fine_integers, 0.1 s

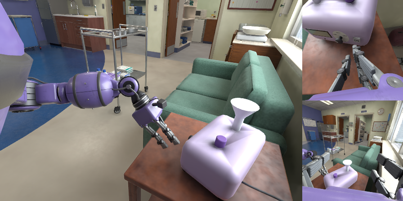R 534 -253 422, 71 70 -7, 69 -71 -15, 128. L 547 129 66, 23 -62 -75, -94 -35 0, 14. Camera 164 -116 486, 64 58 -49, 68 -73 3
53418,-25261,42200,-18390,-6016,-16112,12792,54683,12894,6593,21477,-14801,8113,1389

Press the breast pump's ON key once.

53420,-25277,42198,-18388,-6015,-16111,12796,54548,11715,6398,21477,-14811,8120,1389
